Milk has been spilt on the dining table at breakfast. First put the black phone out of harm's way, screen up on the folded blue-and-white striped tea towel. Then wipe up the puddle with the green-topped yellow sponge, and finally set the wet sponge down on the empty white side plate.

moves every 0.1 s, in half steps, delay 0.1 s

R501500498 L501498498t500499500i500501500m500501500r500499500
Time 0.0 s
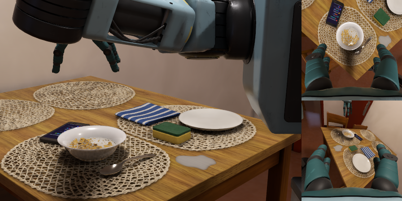C516 R599530517405531493481464591112t519434631i519566631m481566631r481434631e682555466 L462542484503593536600498497112t519566631i519434631m481434631r481566631e467503389

L496506509500502500500t500497501i500505502m500505502r500495502
L490520526502504501500t500493502i500511503m500511503r500489503
L480538550504510500500t500496501i500507502m500507502r500493502
R501498498 L473554573504514500500t500488503i500518504m500518504r500482504
L466564590506516500500t500498500i500503500m500503500r500497500
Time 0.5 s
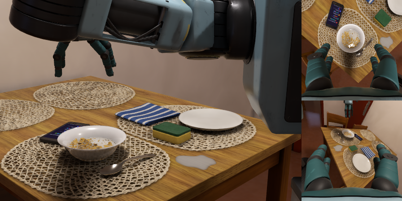C516 R599530517405531493481464591112t519434631i519566631m481566631r481434631e682555466 L460546491505593537600497493098t519559633i519444634m481444634r481556634e463503394

L462572601506518500500t500487502i500521502m500521502r500479502
L460576605508518501500t500502499i500498499m500498499r500502499
L457578606508520501500t500488501i500518500m500518500r500482500
L457578606508520501500t500505498i500491497m500491497r500509497
L457580606507520503500t500494500i500508499m500508499r500492499
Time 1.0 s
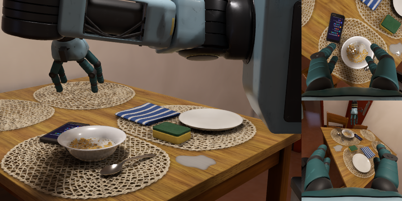C516 R598530517405531493481464591112t519434631i519566631m481566631r481434631e682555466 L451561511511591539598497480075t519549634i519458635m481458635r481542635e454507414

L459578608507518503500t500509497i500484496m500484496r500516496
L459580608507518503500
L460580605508518501500
L462582601508518501500
L466586590507516503500
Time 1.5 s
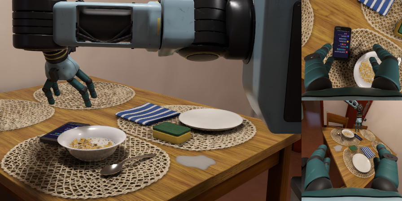C516 R598530518405531493481464591112t519434631i519566631m481566631r481434631e682555466 L443577533517590541594498467098t519558631i519443631m481443631r481557631e452517436

L471590577507512503500
L479586556506508502500
L487574533
L494552515
L498530506
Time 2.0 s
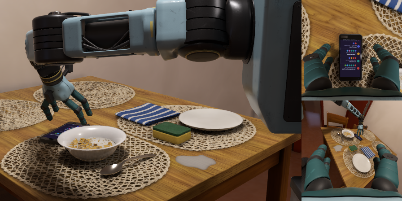C516 R598530518405531493481464591112t519434631i519566631m481566631r481434631e682555466 L439593544519589542592499461099t519558631i519443631m481443631r481557631e455525451

L500512500501500503500
hold
hold
hold
hold
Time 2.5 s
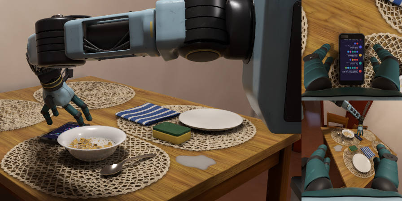C516 R598530517405531493481464591112t519434631i519566631m481566631r481434631e682555466 L438595544518589543592500461099t519558631i519443631m481443631r481557631e455526452

hold
L503496497
L503494497
hold
hold
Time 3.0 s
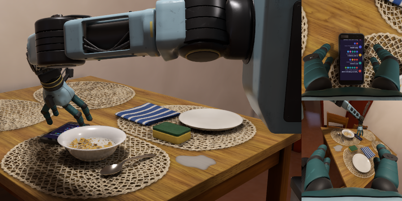C516 R598530517405531493481464591112t519434631i519566631m481566631r481434631e682555466 L439595544518589543592500461099t519558631i519443631m481443631r481557631e455526451

hold
hold
L503500497
L503506497
L503510497
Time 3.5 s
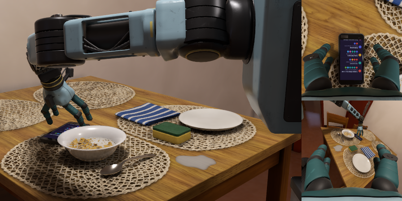C516 R598530517405531493481464591112t519434631i519566631m481566631r481434631e682555466 L439595544518589543592500461099t519558631i519443631m481443631r481557631e455526451

L501512498
L501514498
L501514498
L501514498
L501514498
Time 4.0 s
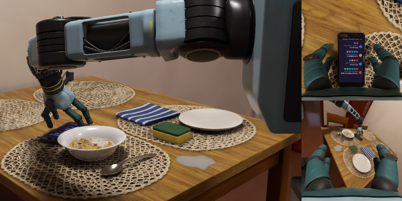C516 R598530517405531493481464591112t519434631i519566631m481566631r481434631e682555466 L439598544518589543592500461099t519558631i519443631m481443631r481557631e455527452

L501514498
L503512497
L503512497
L503514497
L503498499
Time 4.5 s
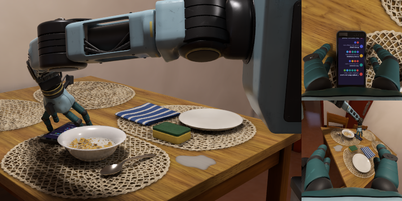C516 R598530517405531493481464591112t519434631i519566631m481566631r481434631e682555466 L439600544518588543592500461099t519558631i519443631m481443631r481557631e456528453

Lr500501500
hold
hold
hold
hold
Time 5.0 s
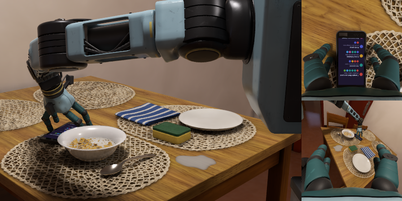C516 R598530517405531493481464591112t519434631i519566631m481566631r481434631e682555466 L439600544518589543592500461099t519558631i519443631m481443631r481559631e456528453

Lt500490500i500511500m500511500r500489500
Lt500488500i500512500m500512500r500487500
Lt500489500i500512500m500512500r500487500
Lt500489500i500511500m500511500r500487500
Lt500498500i500504500m500505500r500495501
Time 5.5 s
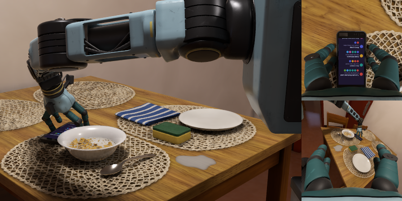C516 R598530517405531493481464591112t519434631i519566631m481566631r481434631e682555466 L439600544518589543592500461076t519546631i519454631m481453631r481549631e456528453

Lt500489500i500519499m500520499r500479500
Lt500477497i500537493m500540493r500459494
Lt500467492i500549483m500554483r500444484
Lt500506500i500489501m500505500r500492500
Lm500506500r500491500
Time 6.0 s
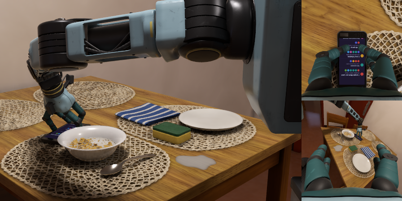C516 R598530517405531493481464591112t519434631i519566631m481566631r481434631e682555466 L439600544519589543592500461009t519519628i519493624m481456631r481546631e456528453

Li500468507m500507500r500490500
Lm500510500r500488500
Lm500511499r500487499
Lm500512499r500486499
L501498498m500514499r500484499
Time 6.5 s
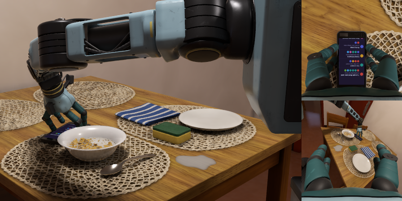C516 R598530517405531493481464591112t519434631i519566631m481566631r481434631e682555466 L439600544518589543592500461061t519539631i519462631m481454631r481546631e456528453

L501494498m500515499r500483500
L501484498m500516499r500482500
L501472498m500517499r500480499
L501458498m500519499r500479499
L501448496m500520499r500478499
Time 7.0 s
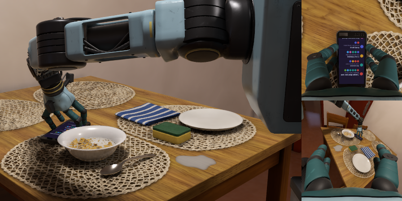C516 R598530518405531493481464591112t519434631i519566631m481566631r481434631e682555466 L439597544518589543592500461061t519539631i519462631m481454631r481545631e455526452

L503450497m500521499
L503466497m500522498r500476498
Lm500524498r500475498
Lm500525498r500474497
Lm500526498r500473497
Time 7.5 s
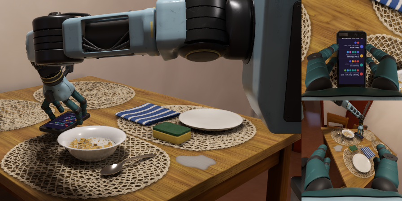C516 R598530518405531493481464591112t519434631i519566631m481566631r481434631e682555466 L439591544518588543592500461061t519539631i519462631m481454631r481545631e455525450

L501496498m500527497r500472497
Lm500529497r500471496
L504496500r500470496
L518492509500498500500m500531496r500469496
L536486523500496500500m500532496r500468495
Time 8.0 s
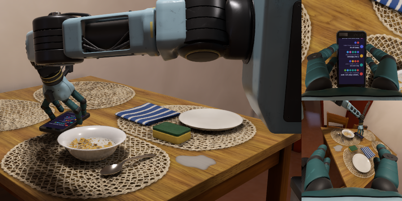C516 R598530517405531493481464591112t519434631i519566631m481566631r481434631e682555466 L439591544518589543592500461061t519539631i519462631m481455631r481545631e455525450

L563480542500492500500m500533495r500467495
L585476558500488500500m500534495r500466494
L601476571502484501500m500535494
L609478576502482501500m500536494r500465494
L614482580503480499500m500537494r500464493
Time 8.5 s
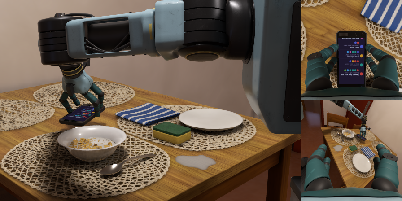C516 R598530518405531493481464591112t519434631i519566631m481566631r481434631e682555466 L452588554515589544595500467061t519539631i519462631m481455631r481545631e456525454

L616484581501480498500m500538493r500463493
L616490581500478500500m500539493r500462492
L616492581502478501500m500540492r500461492
L617496579502476501500m500541491r500460491
L615498579502476501500m500542491r500459491
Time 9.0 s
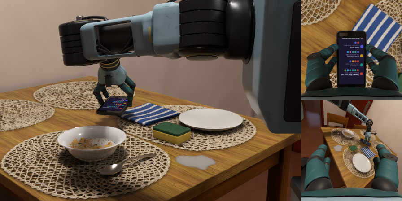C516 R598530518405531493481464591112t519434631i519566631m481566631r481434631e682555466 L477587573508588546599500483061t519539631i519462631m481455631r481545631e466528471

L611506577502476501500m500543490r500458490
L605516572500478500500m500544490
L583532555500482500500m500545489r500457490
L557544536
L530544516502494501500m500546489r500456489
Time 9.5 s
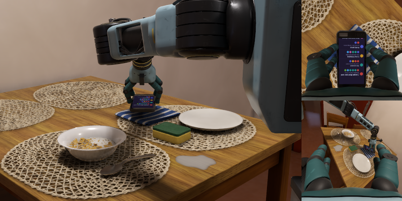C516 R599530518405531493481464591112t519434631i519566631m481566631r481434631e682555466 L494590586502589546600500496061t519539631i519462631m481455631r481545631e479531484

L513534505r500455489
hold
Lr500454489
hold
hold
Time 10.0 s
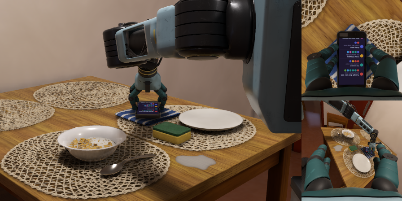C516 R599530518405531493481464591112t519434631i519566631m481566631r481434631e683555466 L497596588501588547600500498061t519539631i519462631m481455631r481545631e484533487

hold
Lt500512500i500487500m500536496r500464496
Lt500523500i500475500m500524504r500476504
Lt500522500m500521505r500479505
Lm500518505r500483505
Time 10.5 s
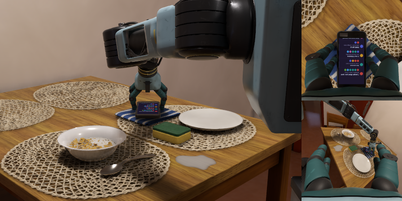C516 R599530517405531493481464591112t519434631i519566631m481566631r481434631e683555466 L497595587501588547600500498093t519555632i519446632m481455634r481545634e484533487

Lm500514503r500486503
Lm500511502r500490502
Lm500507501r500493501
L500504500m500504500r500497500
L500502500m500501500r500500499
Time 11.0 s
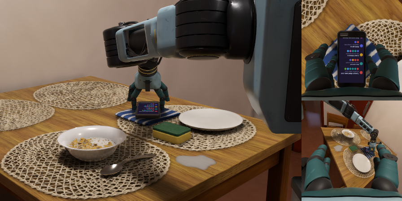C516 R599530517405531493481464591112t519434631i519566631m481566631r481434631e682555466 L497595587501588547600500498110t519564631i519437632m481454637r481546637e484533487

Lm500498499r500503499
Lm500495498r500506498
Lm500492498r500508498
Lm500490497r500510497
Lm500489497r500510497
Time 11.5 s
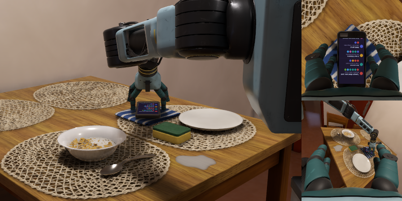C516 R599530518405531493481464591112t519434631i519566631m481566631r481434631e682555466 L497595588501588547600500498110t519564631i519437632m481447634r481554634e484533487

Lm500491497r500509497
hold
hold
L498498495m500498499
hold
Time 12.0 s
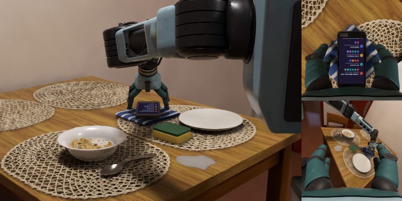C516 R599530518405531493481464591112t519434631i519566631m481566631r481434631e682555466 L497595588501588547600500498110t519564631i519437632m481438631r481562631e484533487

hold
hold
hold
L499478497
L500454496500498500500t500495500i500505500m500505500r500495500e491476501
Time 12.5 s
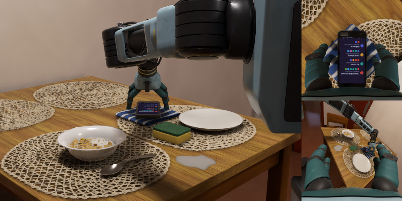C516 R599530518405531493481464591112t519434631i519566631m481566631r481434631e682555466 L497595587501588547600500498110t519564631i519437632m481437631r481563631e483533487

L506426481498492499500i500509500
L513414462496484499500t500496500i500504500m500505500
L522430435494472498500t500496500i500503499m500505500r500496500
L528456414494464498500t500496500i500503499m500504500r500496500
L531480401493458497500i500504501m500505501r500496501
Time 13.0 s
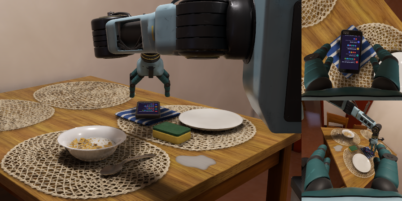C516 R599530517405531493481464591112t519434631i519566631m481566631r481434631e682555466 L499582579496589545599499510096t519556631i519444631m481445631r481556631e476526482

L534494395491454496500t500486502i500522502m500522502r500478502
L534498393491454496500t500496501i500508501m500508501r500493501
L534502393491452496500t500488501i500519500m500519500r500481500
L534502393491452496500t500506498i500489498m500489498r500510498
L534502393491452496500
